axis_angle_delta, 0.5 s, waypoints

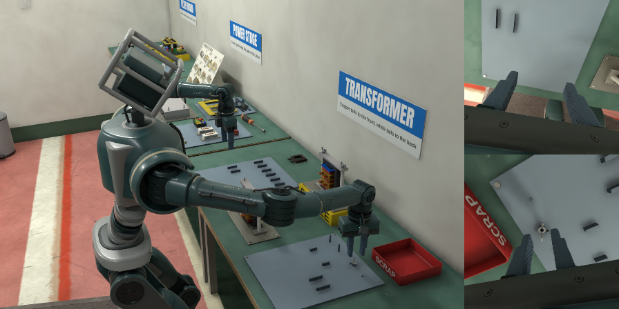R 584 -356 866, 0 0 -100, -97 23 0, 27. L 406 296 997, 0 0 -100, 0 -100 0, 67. Base. Camera -149 -1358 1776, 29 85 -43, 94 -34 -4

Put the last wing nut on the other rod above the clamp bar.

right position: 0.0 0.0 -4.2; rotation: -0.21 -0.91 0.36 0.3
left position: 0.0 0.0 0.0
base: 0.0 0.0 0.0
